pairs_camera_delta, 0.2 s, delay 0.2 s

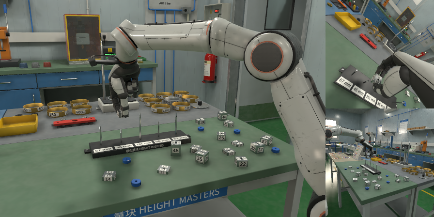R -145 5 989, 10 94 32, -37 -26 89, 29, tips 21 40 176, 34 91 178, 9 91 178, -14 61 80, -31 59 72. Base. Camera 1219, 1 -96 -29

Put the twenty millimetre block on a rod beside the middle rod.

position x=-10 y=+38 z=+8 rotation rx=+0.0 ry=-0.1 rz=+0.5 grip=-15 thumb thumb_x=+2 thumb_y=+22 thumb_z=-6 index index_x=-1 index_y=-10 index_z=-3 middle middle_x=-1 middle_y=-10 middle_z=-4 ring ring_x=+0 ring_y=+0 ring_z=+0 little little_x=+1 little_y=+0 little_z=+1
